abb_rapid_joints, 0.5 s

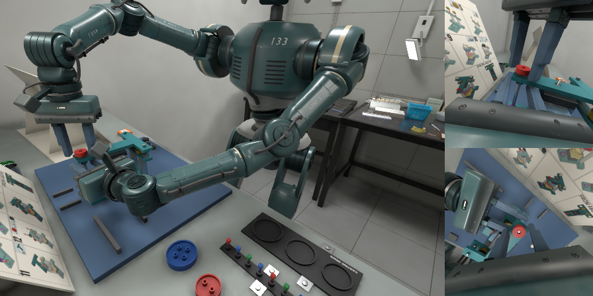R joints 112 21 -128 65 -58 74 168, 584 -181 1001, 0 0 -100, 70 -71 0, 41. L joints 59 -8 -52 29 132 -57 81, 584 -179 962, 4 -100 -5, -100 -4 0, 32. Torso joints 408. Base. Camera 759 342 1249, -72 -52 -46, -60 80 3
T_ROB_R: MoveAbsJ [111.8,20.7,-127.9,64.8,-57.9,74.0,168.1], vmax, fine, tool0;
T_ROB_R: g_MoveTo 41.1;
T_ROB_L: MoveAbsJ [58.8,-8.4,-51.7,29.3,131.7,-56.6,80.8], vmax, fine, tool0;
T_ROB_L: g_MoveTo 32.5;
Set_torso [407.6];
Set_base [0.0,0.0,0.0];

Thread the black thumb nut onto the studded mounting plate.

T_ROB_R: MoveAbsJ [117.6,28.4,-126.7,76.4,-60.5,75.6,145.8], vmax, fine, tool0;
T_ROB_L: MoveAbsJ [55.7,5.2,-55.7,47.7,132.5,-56.3,88.0], vmax, fine, tool0;
Set_torso [406.8];
Set_base [-0.1,-0.2,0.0];
